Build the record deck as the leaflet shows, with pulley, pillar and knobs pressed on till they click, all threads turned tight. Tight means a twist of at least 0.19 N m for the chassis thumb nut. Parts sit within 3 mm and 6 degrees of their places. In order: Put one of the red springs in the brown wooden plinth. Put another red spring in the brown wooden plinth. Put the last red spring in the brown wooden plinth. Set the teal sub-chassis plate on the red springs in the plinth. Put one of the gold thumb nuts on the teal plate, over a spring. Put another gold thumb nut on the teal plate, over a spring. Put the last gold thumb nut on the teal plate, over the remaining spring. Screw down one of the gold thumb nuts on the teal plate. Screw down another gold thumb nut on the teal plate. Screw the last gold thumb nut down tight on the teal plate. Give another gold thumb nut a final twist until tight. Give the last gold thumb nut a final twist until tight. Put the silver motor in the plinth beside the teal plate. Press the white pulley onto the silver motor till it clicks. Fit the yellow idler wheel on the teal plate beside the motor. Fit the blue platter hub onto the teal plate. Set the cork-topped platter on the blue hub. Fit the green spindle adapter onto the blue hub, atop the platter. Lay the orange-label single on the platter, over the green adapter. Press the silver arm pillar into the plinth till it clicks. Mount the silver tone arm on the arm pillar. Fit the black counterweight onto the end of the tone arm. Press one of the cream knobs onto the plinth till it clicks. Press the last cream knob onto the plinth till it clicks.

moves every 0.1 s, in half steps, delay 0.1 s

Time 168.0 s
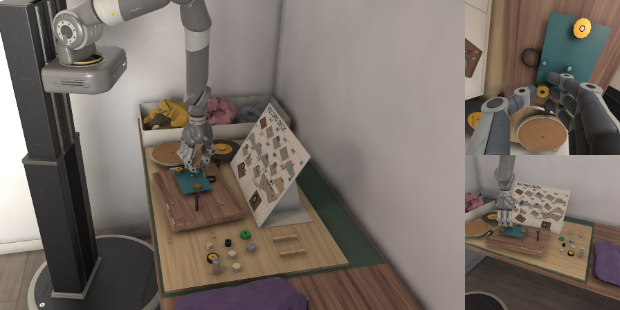C530 R473709603500600500409499460021t500477675i530516677m500522678r470516677e466545577

R498500500500528500500
hold
hold
Rt500504499m500497499
Rt500501500m500499500
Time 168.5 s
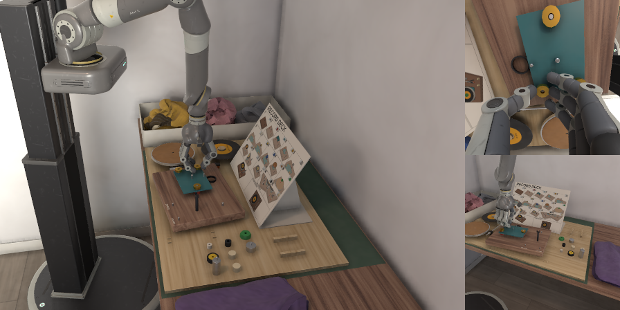C530 R473709604499600500401499490021t500477675i530516677m500522678r470516677e466546574

Rt500499500i500501500m500501500r500501500
Rt500498500i500503500m500503500r500503500
Rt500498500
hold
R500500500500488500500m500499500
